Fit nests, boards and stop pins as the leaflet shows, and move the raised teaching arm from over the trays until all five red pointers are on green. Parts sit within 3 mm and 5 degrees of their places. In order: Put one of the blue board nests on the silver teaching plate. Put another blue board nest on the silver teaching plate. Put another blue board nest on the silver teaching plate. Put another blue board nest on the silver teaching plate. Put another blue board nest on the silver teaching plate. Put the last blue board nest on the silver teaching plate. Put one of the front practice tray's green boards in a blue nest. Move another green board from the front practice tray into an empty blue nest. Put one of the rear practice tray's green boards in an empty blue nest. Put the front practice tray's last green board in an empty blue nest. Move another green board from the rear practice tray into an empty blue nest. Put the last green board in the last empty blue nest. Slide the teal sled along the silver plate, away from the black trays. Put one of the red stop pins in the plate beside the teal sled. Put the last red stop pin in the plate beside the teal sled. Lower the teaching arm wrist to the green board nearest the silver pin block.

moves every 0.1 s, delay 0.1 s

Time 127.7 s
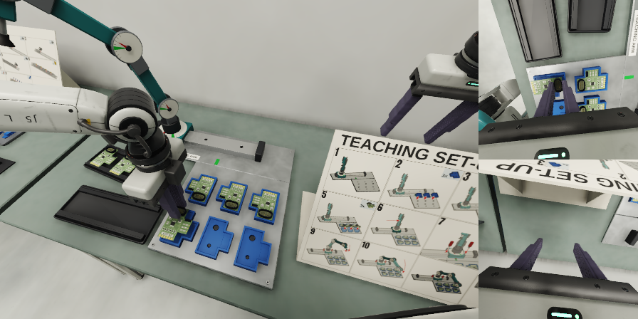C549 R594583333506598519404500529078e632530259 L468616305503600496528503596020e398523279 E493549

L554500485499501499500
L554500486499500498500
L553501487499500498500
L551502487
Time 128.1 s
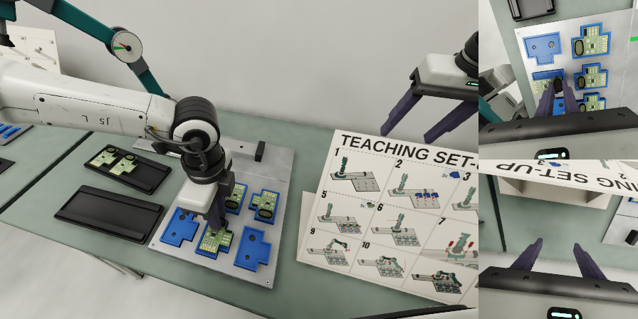C549 R594583333506598519404500529078e632530259 L492616298504600495529504596020e417524288 E493549

L542505488499500499500
L531507491
L517507496
L507505499
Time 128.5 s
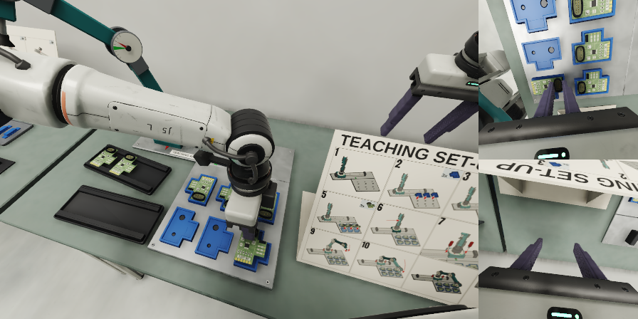C549 R594583333506598519404500529078e632530259 L508619293505600493529505596020e433527292 E493549

L502503500
L500501500
hold
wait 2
L500502500
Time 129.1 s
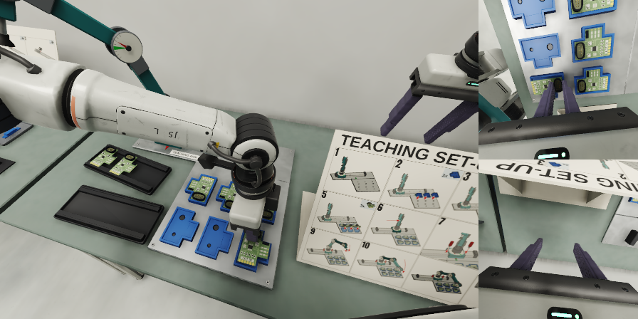C549 R594583333506598519404500529078e632530259 L509620293505600494529505596020e435528292 E493549

L499503500
L499504500
L500504500
L500503500
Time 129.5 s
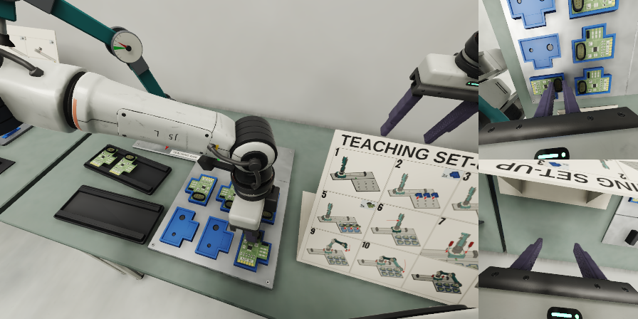C549 R594583333506598519404500529078e632530259 L509621293505600494529505596020e435529292 E493549

L500502500
L499501501
L499500502
L499501502502500501500
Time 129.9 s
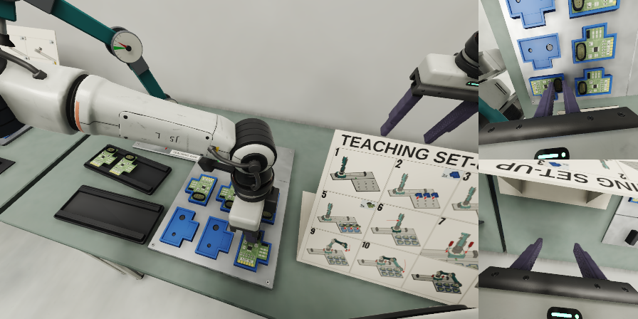C549 R594583333506598519404500529078e632530259 L509622294505600494529504596020e435529292 E493549

L500501501504500503500
L500502501505500504500
L500502500504500503500
hold
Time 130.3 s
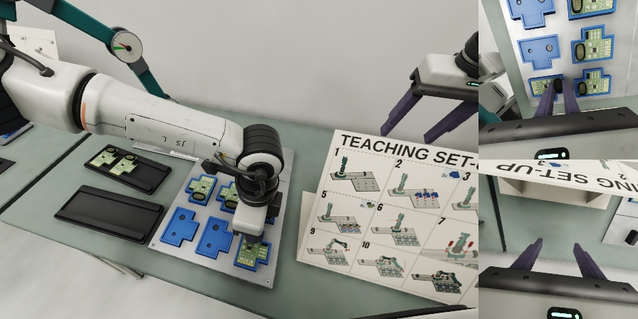C549 R594583333506598519404500529078e632530259 L509623294501600499529501596020e437528292 E493549

L500501500
hold
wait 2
L500501500500500501510
L500501500500500501507
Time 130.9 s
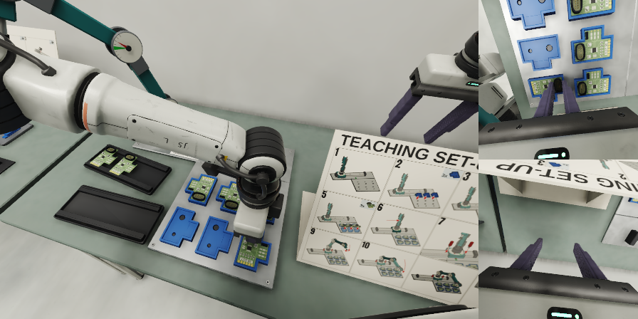C549 R594583333506598519404500529078e632530259 L509623294501600500529500596020e438527292 E493549

hold
hold
hold
hold
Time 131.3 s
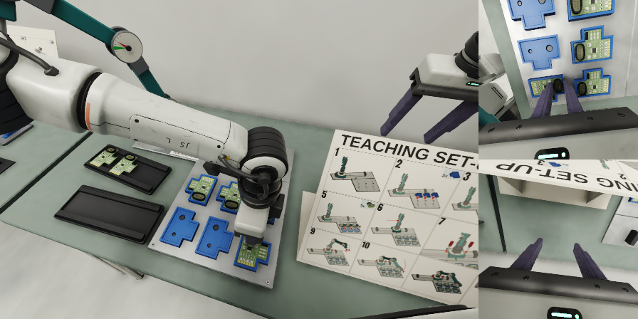C549 R594583333506598519404500529078e632530259 L509623294500600500529500596027e439527292 E493549

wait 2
R497494497 L501497499
R492486492 L500491499
R485475487 L498481499e495485497
R481466482 L494474499
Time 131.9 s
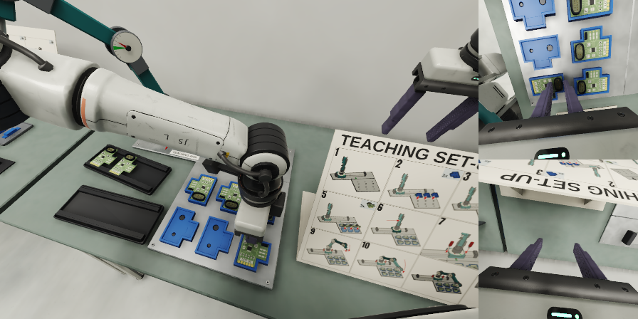C549 R592579331506598519404500529078e632530259 L509620293500600500529500596027e439526292 E493549

R478460478e495483504 L486466498
R477459478 L479460496
R477460478 L474457495
R479463480 L472457494500500500500
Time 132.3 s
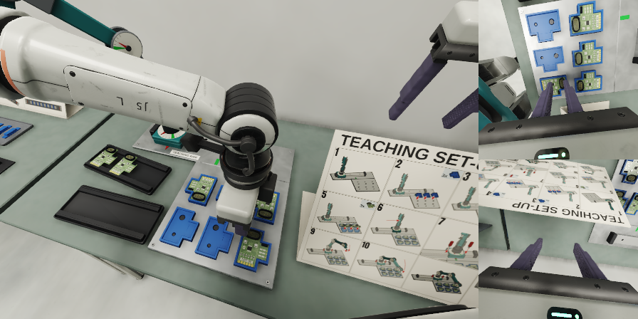C549 R582561322506598520404500529078e630523260 L502604292500600500529500596027e431517289 E493549

R484472485 L472458494
R490482490 L474461494
R496492495 L480470496
R499498499 L487481497
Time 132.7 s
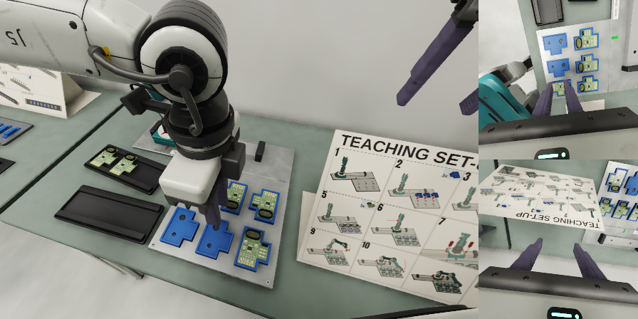C549 R576550316506598520404500529078e627518263 L490586290501600501529499596027e417508282 E493549

L494491499
hold
hold
hold
